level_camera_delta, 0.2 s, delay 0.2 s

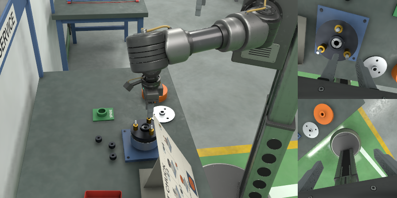R 234 547 1347, 0 100 0, 29 0 96, 110. L 29 809 978, 0 100 1, -14 -1 99, 38. Base. Camera 957, 2 61 79, 100 -3 0

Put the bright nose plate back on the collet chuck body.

R501500500 L520478548500500500500 B500500500
